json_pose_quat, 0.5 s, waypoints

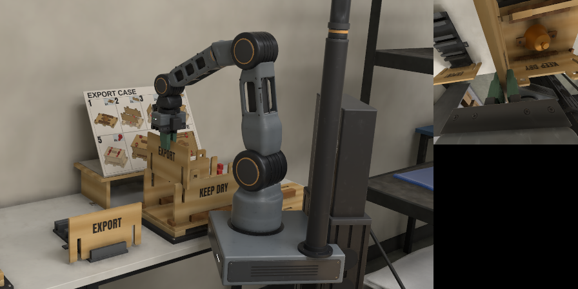R 293 -269 271, 0 -1 -100, -85 -52 1, 9. Base. Camera 405 1455 748, -15 -95 -26, -99 14 5
{"arm": {"position": [0.293, -0.269, 0.271], "rotation": [0.003, 0.872, -0.490, 0.000], "gripper": 0.009}, "base": [0.000, 0.000, 0.000]}

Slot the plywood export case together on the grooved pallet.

{"arm": {"position": [0.293, -0.269, 0.209], "gripper": 0.000}}
